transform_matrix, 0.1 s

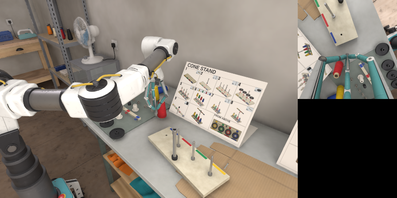R 587 -386 137, 0 0 -100, -46 89 0, 3, tips 0 -8 199, 7 4 199, -7 4 200. Base. Camera 73 -961 630, 55 67 -50, 75 -66 -6
matrix: -0.887 -0.462 -0.003 0.587 -0.462 0.887 -0.001 -0.386 0.003 0.001 -1.000 0.137; gripper: 0.003; thumb: 0.000 -0.008 0.199; index: 0.007 0.004 0.199; middle: -0.007 0.004 0.200
base: 0.000 0.000 0.000

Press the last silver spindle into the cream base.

matrix: -0.887 -0.462 -0.006 0.573 -0.462 0.887 -0.008 -0.447 0.009 -0.004 -1.000 0.130; gripper: 0.000; thumb: 0.000 0.000 0.196; index: -0.004 -0.003 0.194; middle: 0.005 -0.003 0.195
